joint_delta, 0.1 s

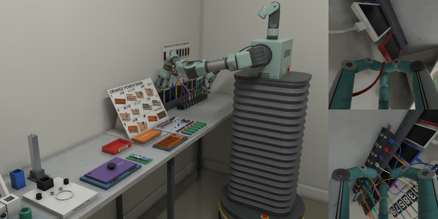R joints 67 32 -82 125 68 -118 125, 530 -104 174, 67 1 -74, 74 0 67, 30, tips 0 -23 133, 20 12 133, -20 12 133. L joints 73 13 -61 57 78 -98 67, 726 125 180, 40 -1 -92, -92 0 -40, 7, tips 0 9 131, 11 -5 133, -12 -6 133. Torso joints 386. Base. Camera -471 1924 679, 52 -80 -29, -84 -54 0

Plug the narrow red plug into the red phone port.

R500500500500500500500499t500500500i501500500m500501500 L493502500502493510502499t500485488i476513478m524513478 B500500500
